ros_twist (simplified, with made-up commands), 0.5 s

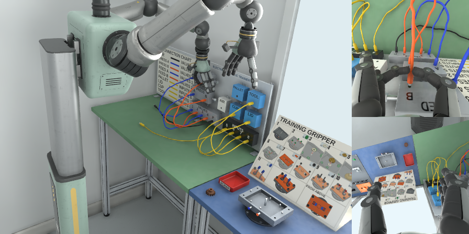R 479 -312 1337, 0 0 -100, 0 100 0, 126, tips 0 -75 145, 23 74 147, 0 74 147, -23 74 147. L 633 171 1122, 6 1 -100, -14 99 1, 3, tips 0 13 128, 23 -87 141, 0 -8 131, -23 -77 145. Base. Camera -312 -1207 1707, 46 78 -42, 88 -48 6

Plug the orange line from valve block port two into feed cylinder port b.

right_twist: {linear: {x: 0.000, y: 0.000, z: 0.000}, angular: {x: 0.00, y: 0.00, z: 0.00}}
right_gripper: {position: 0.126}
right_thumb: {thumb_x: 0.000, thumb_y: 0.000, thumb_z: 0.000}
right_index: {index_x: 0.000, index_y: 0.000, index_z: 0.000}
right_middle: {middle_x: 0.000, middle_y: 0.000, middle_z: 0.000}
right_ring: {ring_x: 0.000, ring_y: 0.000, ring_z: 0.000}
left_twist: {linear: {x: 0.024, y: 0.005, z: 0.000}, angular: {x: 0.00, y: 0.00, z: 0.00}}
left_gripper: {position: 0.000}
left_thumb: {thumb_x: 0.000, thumb_y: 0.000, thumb_z: 0.000}
left_index: {index_x: 0.000, index_y: 0.000, index_z: 0.000}
left_middle: {middle_x: 0.000, middle_y: 0.000, middle_z: 0.000}
left_ring: {ring_x: 0.000, ring_y: 0.000, ring_z: 0.000}
cmd_vel: {linear: {x: 0.000, y: 0.000}, angular: {z: 0.000}}
